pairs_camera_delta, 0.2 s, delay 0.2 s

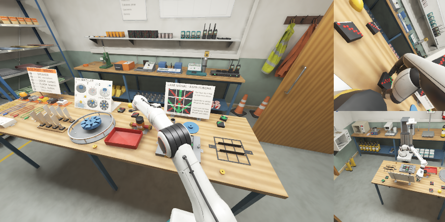R -90 68 972, 33 77 54, 15 -61 78, 30, tips 21 31 177, 21 103 178, 9 61 92, -14 58 83, -30 58 75. Base. Camera 655, 0 -81 -59

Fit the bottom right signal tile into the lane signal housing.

position x=-1 y=-2 z=-2 grip=-14 thumb thumb_x=+1 thumb_y=+14 thumb_z=-2 index index_x=+2 index_y=-15 index_z=-3 middle middle_x=+0 middle_y=+3 middle_z=-3 ring ring_x=+0 ring_y=+2 ring_z=-3 little little_x=+0 little_y=+1 little_z=-2 | base forward=+0 left=+0 turn_left=+0.0
